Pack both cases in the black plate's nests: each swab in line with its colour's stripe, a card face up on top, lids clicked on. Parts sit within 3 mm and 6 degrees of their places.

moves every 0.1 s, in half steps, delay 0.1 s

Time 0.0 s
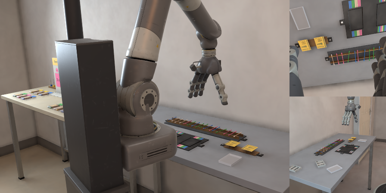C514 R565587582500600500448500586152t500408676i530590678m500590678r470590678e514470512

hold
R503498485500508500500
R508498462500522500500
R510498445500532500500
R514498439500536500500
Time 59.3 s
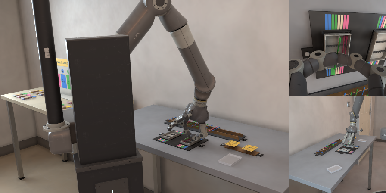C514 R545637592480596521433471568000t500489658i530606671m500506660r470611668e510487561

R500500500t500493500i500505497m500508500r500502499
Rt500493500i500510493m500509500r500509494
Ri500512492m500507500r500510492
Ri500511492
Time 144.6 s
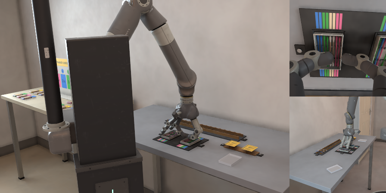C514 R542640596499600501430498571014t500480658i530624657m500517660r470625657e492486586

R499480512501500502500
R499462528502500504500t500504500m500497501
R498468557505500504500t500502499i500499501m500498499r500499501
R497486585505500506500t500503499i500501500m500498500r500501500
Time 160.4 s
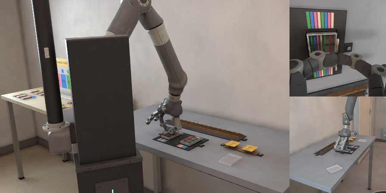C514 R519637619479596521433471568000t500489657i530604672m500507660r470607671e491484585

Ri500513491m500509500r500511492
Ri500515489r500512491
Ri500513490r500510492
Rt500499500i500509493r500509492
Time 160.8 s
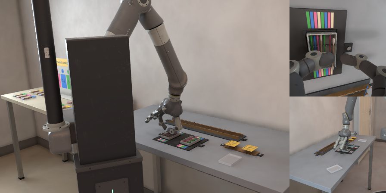C514 R519637619479596521433471568011t500482658i530614665m500516659r470615665e491484585

Ri500506496r500505495
Rr500503497
hold
hold
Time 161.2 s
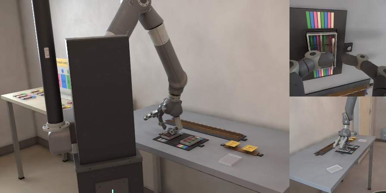C514 R519637619479596521433471568013t500481658i530624657m500517660r470624658e491484585

R496502502495498494500
R493506504489498488500
R491506505486500485500
R495506503486500485500
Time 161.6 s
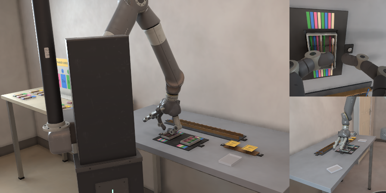C514 R518638619485598515431478569013t500481658i530624657m500517660r470624657e488484587

R499506503486500485500
R501506502486500485500
R499504503487500489500
R498504501491500491500
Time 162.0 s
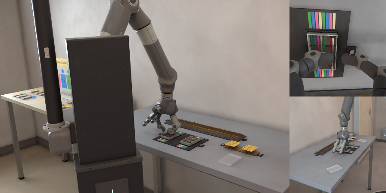C514 R518640619496600505429494571013t500481658i530624657m500517660r470624657e479484595

R500502500495500494500
hold
hold
hold
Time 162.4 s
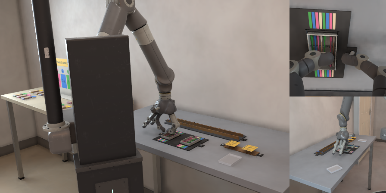C514 R518640620499600501429498571013t500481658i530624657m500517660r470624657e474485598

R503480510501500502500
R507462526504500503500t500503500m500497501
R512468554505500506500t500502499i500499501m500498499r500499501
R517484581506500508500t500503500i500500499m500497500r500501500
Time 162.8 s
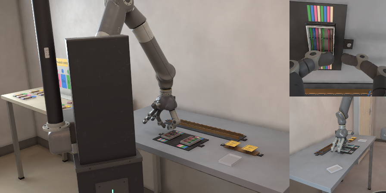C514 R519635624498600503429496571011t500482658i530624657m500516660r470624657e473483596

R522494599509500509500t500501499i500499500m500498499r500499501
R522498604510500511500t500501501i500501499m500499501r500500499e524536533
R524498603510500511500t500501499i500501500m500498499r500499501e526540534
R524500603512498510500t500499500i500501499m500500501r500503497e530540532
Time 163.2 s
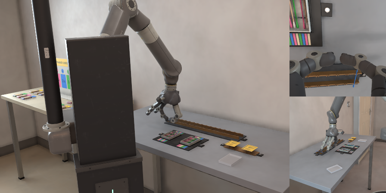C514 R524633646490599509430487570007t500483658i530624657m500514660r470621660e476489602

R527500601512500510500t500501500r500505496
R524502595512500510500t500500501
R517510572510500506500r500502498
R510516546506500504500
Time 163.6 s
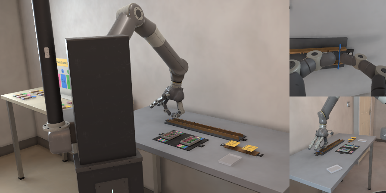C514 R529634667483597516431477568007t500484658i530624657m500514660r470625657e483499609

R505512522
hold
hold
hold
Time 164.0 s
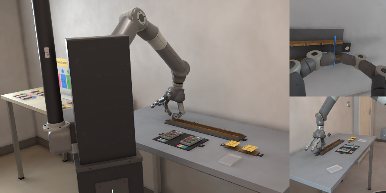C514 R530636672482597518431475568007t500483658i530624657m500514660r470625657e486504612

R500510500503502501500
R500522500
R502524499500500500500
R500520500
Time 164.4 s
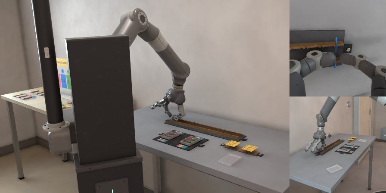C514 R530639671482596519432474568007t500483658i530624657m500514660r470625657e487504612

R498510501
hold
hold
Rt500505500m500495500
R502500499
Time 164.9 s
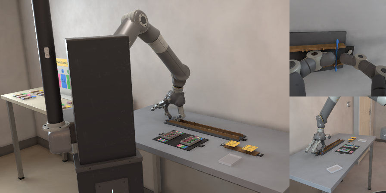C514 R530641672482597519432474568007t500483658i530624657m500514660r470625657e488506613

Rt500505500m500494500
Rt500505500m500496500
Rt500501499i500499501m500497499r500499501
Rt500502498i500497503m500496497r500494505
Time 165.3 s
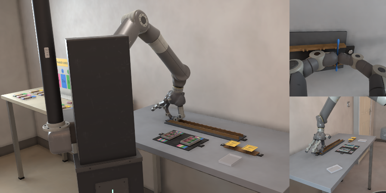C514 R530641671482597519432474568000t500488658i530624657m500509661r470625657e488506613

Ri500494505r500493506
Rt500503498i500492506m500495497r500492506
Ri500492506r500492506
R500492500i500493505m500496499r500492506
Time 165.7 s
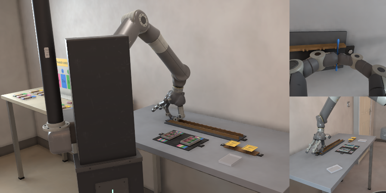C514 R530641672482597519432474568000t500489657i530619661m500507659r470618663e488506613

R500474500i500494504r500492505
R497464486i500494504r500493504
R491468457
R489480431501500502500i500496503r500496502
